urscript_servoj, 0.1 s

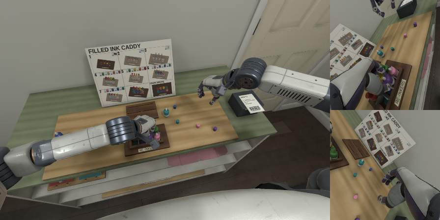R joints 56 74 -67 118 63 -51 24, 503 -286 965, 0 0 -100, 91 42 0, 40, tips 15 19 125, 23 74 125, 6 74 125, -10 40 66, -22 39 59. L joints 53 31 -83 119 28 -69 50, 426 -15 878, 0 0 -100, -77 64 0, 12, tips 15 -27 124, 15 -65 125, 7 -45 63, -10 -42 56, -22 -42 51. Torso joints 745. Base. Camera 122 -16 1448, 59 -13 -80, -22 -98 0
servoj([0.9696, 1.2895, -1.1619, 2.0650, 1.1009, -0.8858, 0.4142]) # right
rq_move(150) # right
set_thumb([0.015, 0.019, 0.125]) # right
set_index([0.023, 0.074, 0.125]) # right
set_middle([0.006, 0.074, 0.125]) # right
set_ring([-0.010, 0.040, 0.066]) # right
set_little([-0.022, 0.039, 0.059]) # right
servoj([0.9203, 0.5326, -1.4544, 2.0754, 0.4925, -1.1968, 0.8738]) # left
rq_move(222) # left
set_thumb([0.015, -0.027, 0.124]) # left
set_index([0.015, -0.065, 0.125]) # left
set_middle([0.007, -0.045, 0.063]) # left
set_ring([-0.010, -0.042, 0.056]) # left
set_little([-0.022, -0.042, 0.051]) # left
set_torso([0.745])
set_base([0.000, 0.000, 0.0000])

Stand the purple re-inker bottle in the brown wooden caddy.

set_little([-0.022, 0.039, 0.058]) # right
servoj([0.9020, 0.5323, -1.4620, 2.0584, 0.4703, -1.1757, 0.8722]) # left
rq_move(255) # left
set_thumb([0.018, -0.041, 0.120]) # left
set_index([0.017, -0.052, 0.122]) # left
set_middle([0.007, -0.045, 0.062]) # left
set_ring([-0.010, -0.043, 0.056]) # left
